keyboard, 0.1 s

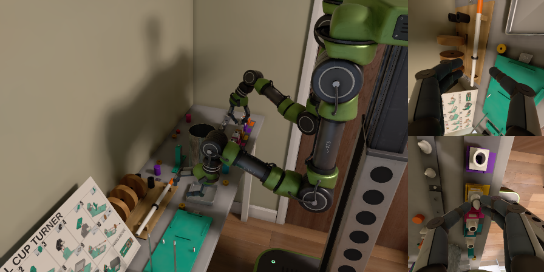R 190 852 1509, 10 99 -1, 99 -11 -13, 16, tips 0 -17 145, 12 16 147, -12 16 147. L -61 822 966, -68 71 21, 67 71 -21, 47, tips 0 33 145, 12 -31 147, -12 -31 147. Base. Camera 1751, 1 53 85, 100 -2 0

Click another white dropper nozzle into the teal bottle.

R> a6 r8 w4 q1
